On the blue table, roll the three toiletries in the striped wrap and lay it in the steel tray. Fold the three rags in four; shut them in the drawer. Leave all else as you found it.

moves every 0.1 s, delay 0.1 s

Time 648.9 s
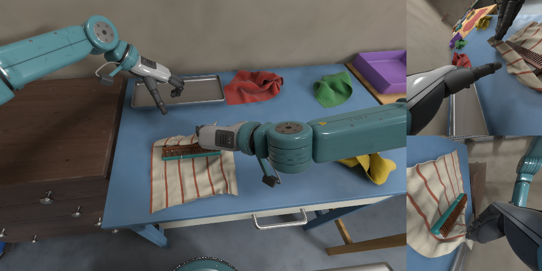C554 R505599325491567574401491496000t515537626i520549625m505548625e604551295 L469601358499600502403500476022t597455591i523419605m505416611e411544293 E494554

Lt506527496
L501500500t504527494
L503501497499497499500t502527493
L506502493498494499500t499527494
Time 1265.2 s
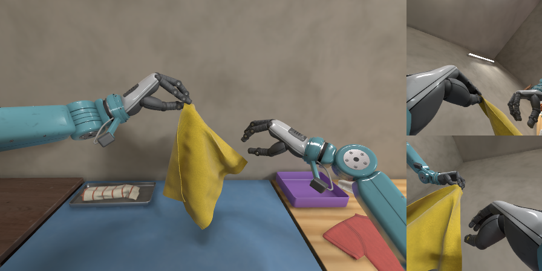C520 R532549369432550554460414531025t515526624i521566625m504566625e594584281 L490519363588534531467594489000t513461625i519451625m505450625e405522287 E500520

hold
hold
R501500499 L500499500
R502501499 L500497501499499500500
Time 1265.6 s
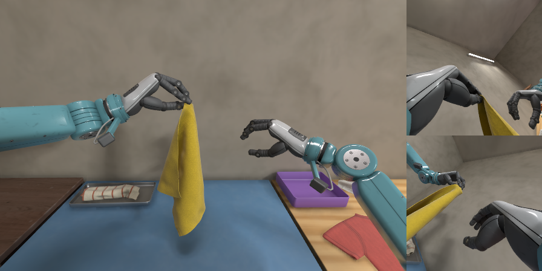C520 R532549369432550554461414531030t515524624i521570625m504569625e594584281 L490519363588534531467594489000t513461625i519451625m505450625e405522287 E500520

R504501499501501501500 L501495501499498501500
R506503498501501502500 L502492502498495503500
R509505496502501503500 L502488503497490506500
R511507495503501504500 L503485503496487508500
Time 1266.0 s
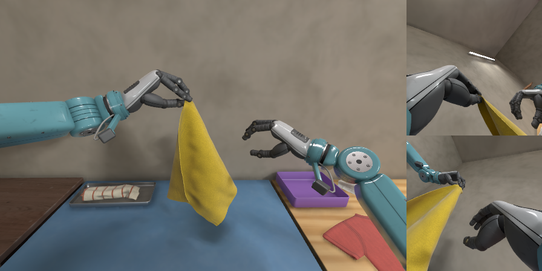C520 R534549368432549555462413531030t515524624i521570625m504569625e595586279 L491517364587537534466593486000t513461625i519451625m505450625e405520286 E500520

R512507495503501504500 L503484503495486508500
R511507496503501504500 L503484504495486508500
R511507496503501504500 L504484505495487508500
R510506495502502505500 L504485504496487507500
